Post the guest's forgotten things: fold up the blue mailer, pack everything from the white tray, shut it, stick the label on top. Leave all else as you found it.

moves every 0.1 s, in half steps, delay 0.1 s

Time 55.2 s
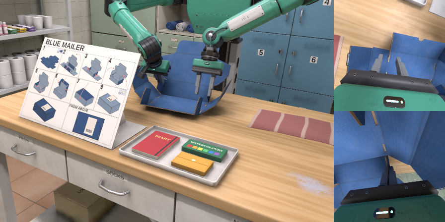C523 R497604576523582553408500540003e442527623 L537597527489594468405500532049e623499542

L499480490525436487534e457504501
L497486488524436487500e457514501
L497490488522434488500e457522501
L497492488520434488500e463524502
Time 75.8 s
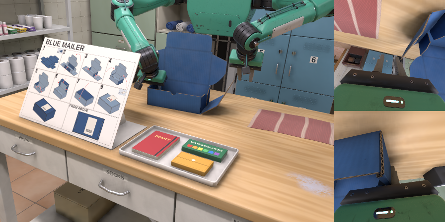C523 R493612566521582553407500537009e449532617 L577583533521582553407500536030e645510543

L490562509500500500507e476526496
L459524515
L426480526500500500509
L421462528
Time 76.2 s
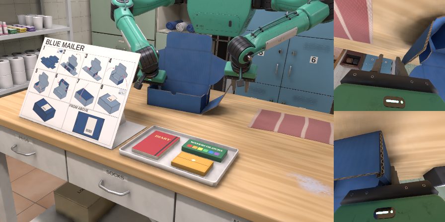C523 R493612566521582553407500537009e449532618 L573594536521582554407500536037e640515542

L436472524498498501506e455492496
L449482518e455492496
L453490517500500500500e456498498
Re507506496 L451498519e454506498
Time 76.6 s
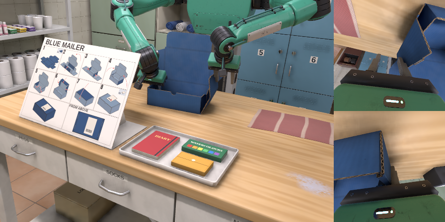C523 R493612566521582553407500537009e449533617 L558587541520582553407500535050e630513541

L451504519500500500514e454508500
L464510514
L479514508500500500510
L490520503
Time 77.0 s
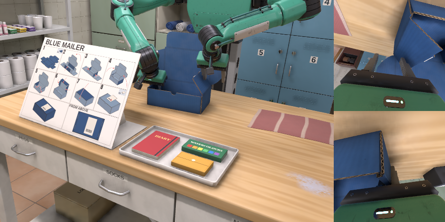C523 R493612566521582553407500537009e450532617 L549588545521582553407500536064e622514541

L492526502
L487534506
L479540508500500500492
L481542507
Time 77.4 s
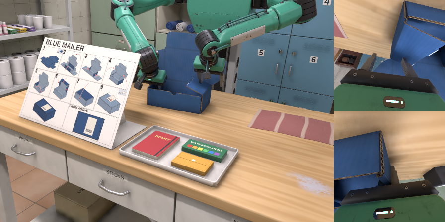C523 R493612566521582553407500537009e450532617 L547593546520582553407500536074e619517542

L487542506500500500475e476522504
L493542504
L495542504500500500489
L496542507
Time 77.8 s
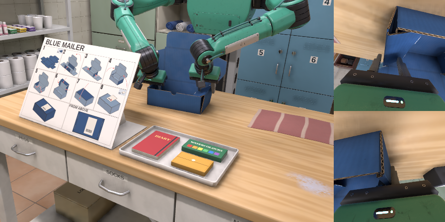C523 R493612566521582553407500537009e450532617 L543601547520582554407499536047e615522542

L498542509
L496536507
L497530505499500498477
L502522501
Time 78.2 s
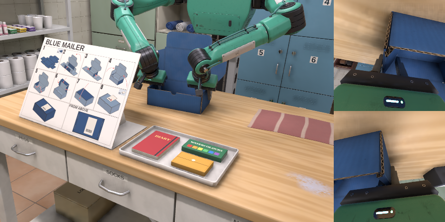C523 R493612566521582553407500537009e449532617 L542609548520582554407499536035e612527543

L501520502499500502490e496506501
L497518503498500501491
L497512505500500500492
L499502504500500500492
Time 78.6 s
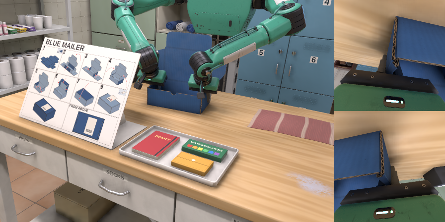C523 R493612566521582553407500537009e450532617 L544611547521582553407500536016e612528543

L499496504502500499493
L501490504
L501486504
L501488504
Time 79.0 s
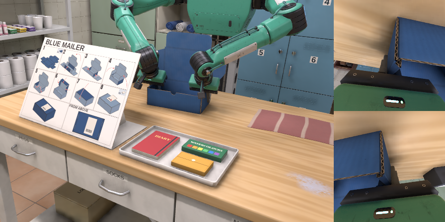C523 R493612566521582553407500537009e449532617 L544611547520582553407500536011e614527543

L501492502502500499496
hold
L499494502502500501504
hold
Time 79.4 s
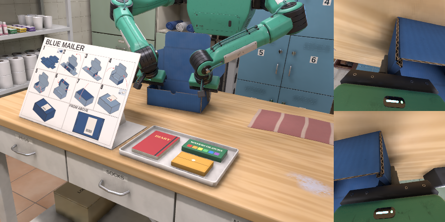C523 R493612566522582552407501537009e449532618 L544610547521582553407501536009e614526543

hold
L501506502
L500518500
L500528500
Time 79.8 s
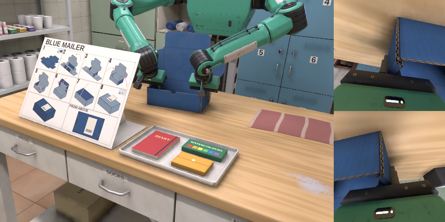C523 R493612566522582553407501537009e449532618 L544610547521582553407501536009e614527543

L501532502
L501542502e485522506
L501548502e483526507
L501546504
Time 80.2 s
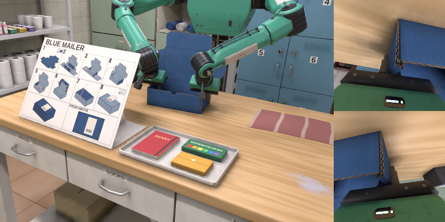C523 R493612566521582553407500537009e450532617 L544613547519583552407500536010e614528543

L502542506
hold
L503540510515500494510
L503540510515500494504
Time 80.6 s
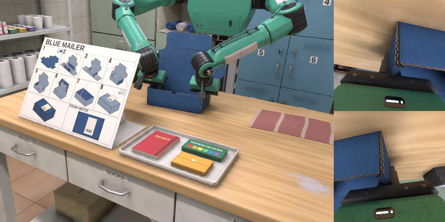C523 R493612566521582553407500537009e450532617 L544614546518586548407500536010e614528543

hold
hold
hold
hold
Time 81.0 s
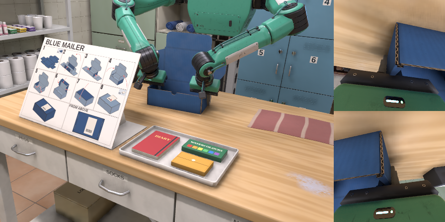C523 R493612566521582553407500537009e450532617 L544614546516587547406498535014e615528543

L507536511518502489512
hold
hold
hold
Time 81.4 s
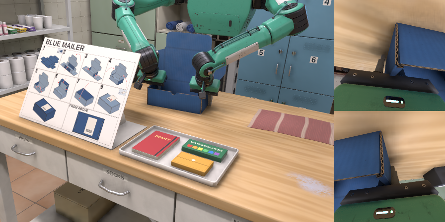C523 R493612566521582553407500537009e450532617 L544614546516587547406498534026e615528543

L507534511
L507520511
L507502511
L505488509
L504476507
